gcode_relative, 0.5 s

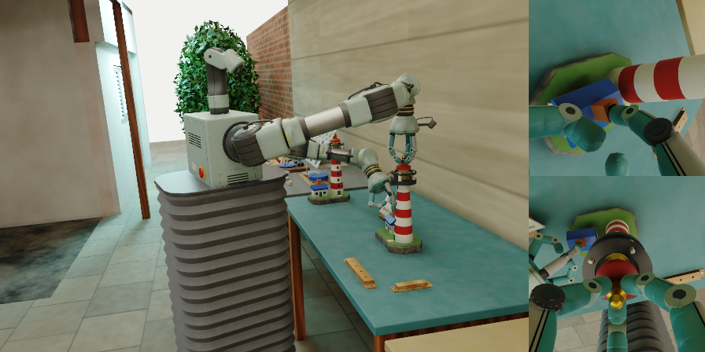R 588 -221 321, 0 1 -100, -87 -49 0, 12, tips 0 -14 146, 13 6 146, -12 8 146. L 618 -129 120, -6 -75 -66, -5 -66 75, 10, tips 0 1 147, 16 -10 108, -16 -9 109. Base. Camera -412 -1356 643, 38 89 -23, 91 -41 -7

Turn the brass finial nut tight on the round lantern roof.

T1 G91 G1 X-0.2 Y-0.6 Z-0.1 A0.0 B0.0 C-57.4 S0.1
T2 G91 G1 X0.0 Y0.0 Z0.0 A0.0 B0.0 C0.0 S14.9
T2 M100 (thumb) 0.0 -1.7 -1.3
